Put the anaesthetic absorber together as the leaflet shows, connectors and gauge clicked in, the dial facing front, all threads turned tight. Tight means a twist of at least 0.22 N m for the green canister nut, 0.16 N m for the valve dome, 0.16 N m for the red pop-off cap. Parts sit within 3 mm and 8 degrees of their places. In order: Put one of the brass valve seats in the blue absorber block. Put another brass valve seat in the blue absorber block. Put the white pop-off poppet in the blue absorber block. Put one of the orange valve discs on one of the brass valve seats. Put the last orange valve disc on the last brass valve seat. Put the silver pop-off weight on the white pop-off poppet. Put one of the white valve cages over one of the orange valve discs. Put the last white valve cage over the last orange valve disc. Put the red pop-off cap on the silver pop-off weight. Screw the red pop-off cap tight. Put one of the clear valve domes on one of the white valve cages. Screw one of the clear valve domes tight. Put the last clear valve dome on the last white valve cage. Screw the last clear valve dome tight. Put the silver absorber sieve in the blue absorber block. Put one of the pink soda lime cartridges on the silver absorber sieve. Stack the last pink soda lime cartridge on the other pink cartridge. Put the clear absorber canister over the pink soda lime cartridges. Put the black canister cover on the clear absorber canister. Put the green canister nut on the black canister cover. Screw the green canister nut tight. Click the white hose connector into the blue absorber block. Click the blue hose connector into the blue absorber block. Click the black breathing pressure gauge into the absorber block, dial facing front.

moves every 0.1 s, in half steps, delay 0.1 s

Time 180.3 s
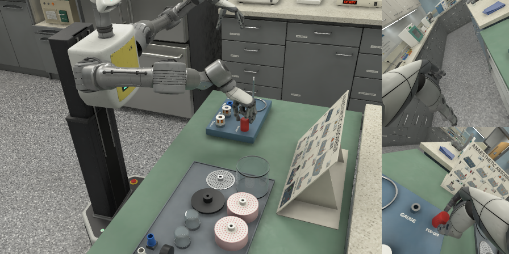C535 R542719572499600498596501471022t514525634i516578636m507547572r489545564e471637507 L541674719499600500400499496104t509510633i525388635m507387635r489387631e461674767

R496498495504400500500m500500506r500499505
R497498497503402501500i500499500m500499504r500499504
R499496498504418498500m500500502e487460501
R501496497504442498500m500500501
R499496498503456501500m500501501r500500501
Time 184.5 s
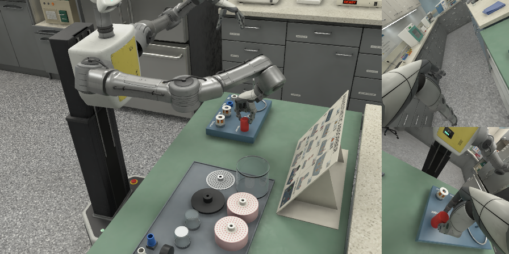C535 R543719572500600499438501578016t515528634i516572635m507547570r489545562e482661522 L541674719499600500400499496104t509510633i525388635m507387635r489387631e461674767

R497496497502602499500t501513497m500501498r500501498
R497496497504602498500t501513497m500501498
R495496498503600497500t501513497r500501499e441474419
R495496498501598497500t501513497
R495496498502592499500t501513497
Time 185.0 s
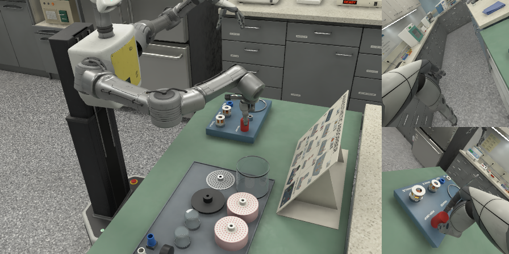C535 R543719571500600497528503596017t515527634i516572635m507548567r489547560e467655499 L541674719499600500400499496104t509510633i525388635m507387635r489387631e461674767

R495498498504584498500t501513497
R493498499503580497500t501513497e478486479
R494496501501582497500t501513497
R494496501502584499500t501513497
R494498501501592497500t501513497
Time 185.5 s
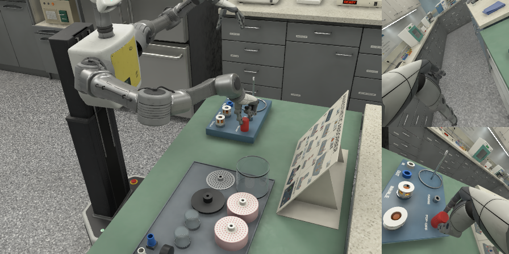C535 R543719571499600499588502548017t515528634i516573636m507548567r489547560e461653494 L541674719499600500400499496104t509510633i525388635m507387635r489387631e461674767

R494498502499598498500t501513497
R494498502499600498500t501513497
R494498502499600498500t501513497
R497498503498600501500t501513497e556514570
R497498503498600501500t501513497
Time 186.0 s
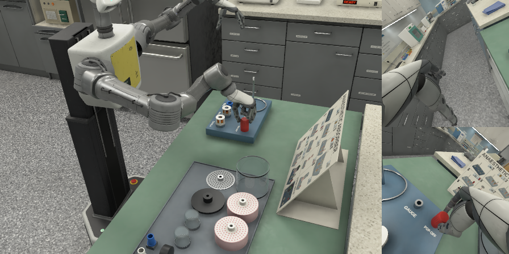C535 R542719571499600501591501458017t515528634i516572636m507548567r489547560e471662505 L541674719499600500400499496104t509510633i525388635m507387635r489387631e461674767

R497498503498600501500t501513497e555500583
R497498503496600502500t501513497e556452589
R497498503496600502500t501513497e551416598
R497498503496588502500t501513497e540420594
R499496503496550502500t501513497e521452559
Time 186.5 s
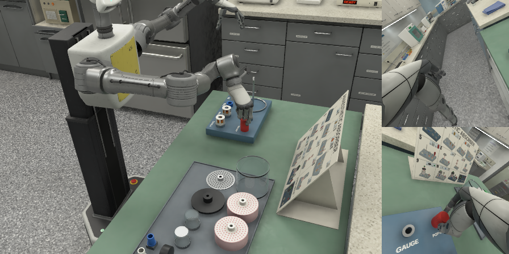C535 R542720571500600501522500402017t515528634i516573636m507548567r489547560e484649527 L541674719500600500400499496104t509510633i525388635m507387635r489387631e461674767

R498496501t500512497
Rt500512497
Rt500512497
Rt500508498i501490498
R498498501500498500500t500502500i500498500e500488504
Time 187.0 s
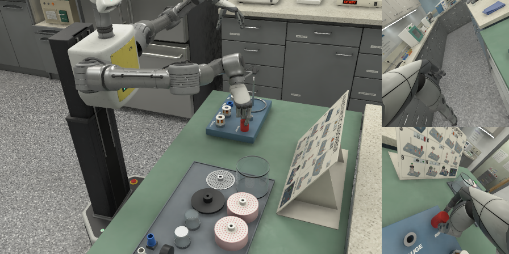C535 R542719571500600500515500401017t515528634i516573636m507548567r489547560e485647529 L541674719499600500400499496104t509510633i525388635m507387635r489387631e461674767

R498498501502496499500t500499500i500501500e501482506
Re501482508
R497498499500484500500t500499500i501500500
R499498498500448500500t500498500e486482471
R497498499500416500500t499497500i500502500
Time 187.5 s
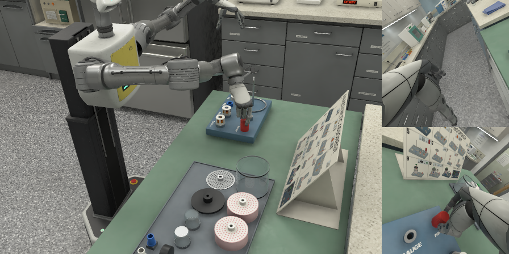C535 R543720571500600500534500406020t515527634i516576636m507548567r489547560e483642527 L541674719499600499400499496104t509510633i525388635m507387635r489387631e461674767

R495496498500402500500i500502499e463500424
R495498498502400499500
R497500497502402499500m500499503r500499503
R497498497502402499500m500498507r500499505e448498424
R497498497504400498500m500498508r500499506
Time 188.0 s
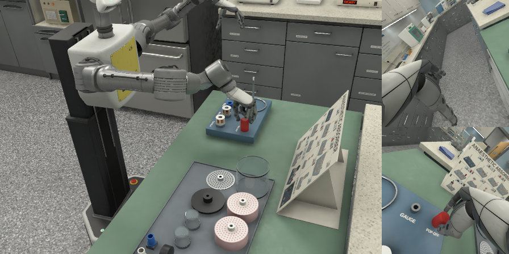C535 R542719571499600498596501471022t514524634i516578635m507547570r489546563e472641507 L541674719499600500400499496104t509510633i525388635m507387635r489387631e461674767

R497498497504400498500i500499500m500499508r500499506e451492442
R497498497502400499500m500501506r500499505
R497498497503406501500r500498504
R498496496504424500500r500499503
R499496498504442498500r500499502
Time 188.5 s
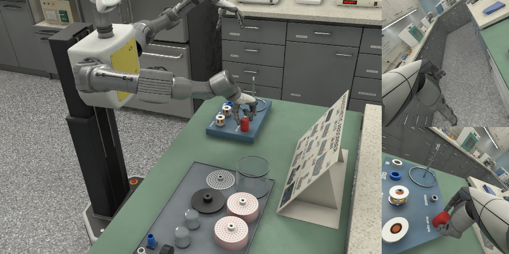C535 R542720571499600498583501555022t514524634i516578635m507547579r489544570e464634500 L541674719499600500400499496104t509510633i525388635m507387635r489387631e461674767

R500496496502450499500
R501496497502448499500m499500501e513498514
R500496500500444500500e507574480
R497498497500440500500e509610475
R498498494501434502500
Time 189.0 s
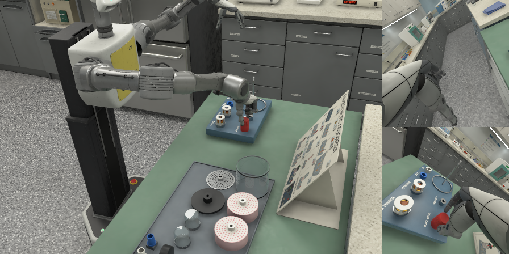C535 R543719571501600499545500589023t514524634i516578635m506547580r489543571e465641500 L541674719500600500400499496104t509510633i525388635m507387635r489387631e461674767

R497498497501418502500
R496498502500406500500e551562554
R496500502498402501500
R497498499498400501500
R497500497499400503500e564522605
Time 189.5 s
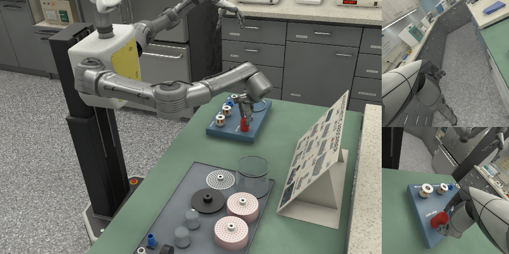C535 R543719571502600501461500592023t514524634i516578635m506547580r489543571e477657513 L541674719499600500400499496104t509510633i525388635m507387635r489387631e461674767

R495500498496400502500e559502614
R496498500496400500500
R496498500496414502500e539502601
R497498497494452502500
hold
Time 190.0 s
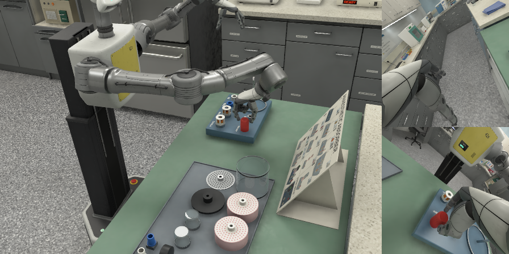C535 R543719572500600502408499539023t514524634i516578635m506547580r489543571e487657535 L541674719499600500400499496104t509510633i525388635m507387635r489387631e461674767

hold
hold
Rt500502500i500498500
Rt501505500i500496500
Ri500496500
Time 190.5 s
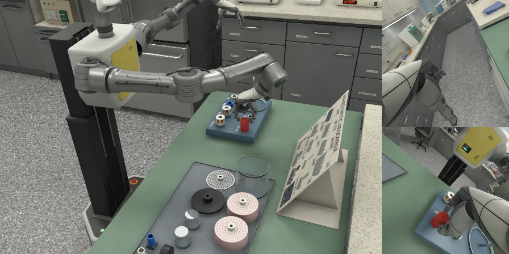C535 R543719571500600500408500538020t514526634i516576635m506547580r489543571e488657536 L541674719499600500400499496104t509510633i525388635m507387635r489387631e461674767

Rt501504500i500496500
Rt500501500i500499500
Rt501512497i501489497m500500498r500500498
Rt502522494i503479494m500500496r500500497
Rt503528490i504473490r500500497
R496498500500512500500t503527491i504474491m500500497r500500497
R495498498500552500500t503528491i504473491m500500497r500500497
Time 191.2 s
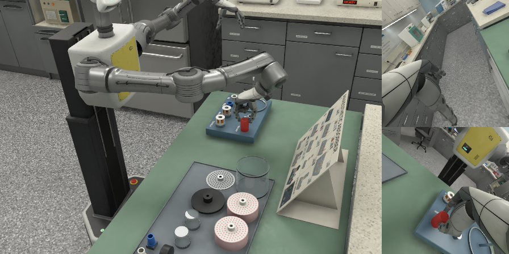C535 R543719571500600500408500539015t515529634i517573635m506547576r489543568e487657535 L541674719499600500400499496104t509510633i525388635m507387635r489387631e461674767

R497498497502588499500t502528491i503474491m500500497r500500497e472498419
R496498495502602499500t503528490m500500497r500501497
R494498496502604499500t503528490m500500497r500501497e450486399
R495498498502606499500t503528490m500500497r500501497
R497498499502606499500t503528490m500500497r500501497e443464418
